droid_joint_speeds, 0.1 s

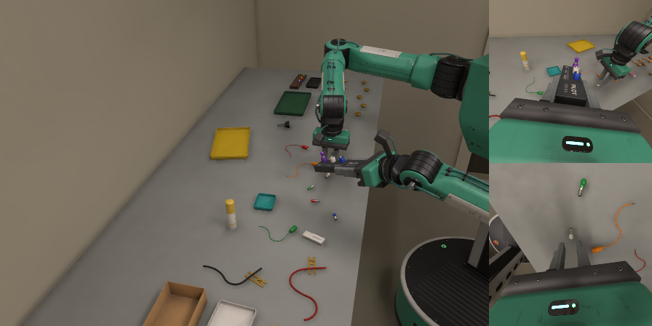R joints 99 73 -103 120 90 -85 -166, 475 -374 50, 0 0 -100, 54 -84 0, 22. L joints 78 18 -72 91 97 -38 160, 628 -165 211, 14 -92 -37, -99 -15 0, 43. Torso joints 537. Camera 1309 458 832, -43 -71 -55, -83 55 -7

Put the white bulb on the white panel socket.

[-0.07, 0.00, -0.02, -0.02, -0.05, 0.07, 0.14, 0.80, 0.00, 0.00, 0.00, 0.00, 0.00, 0.00, 0.00, 0.70, 0.000]
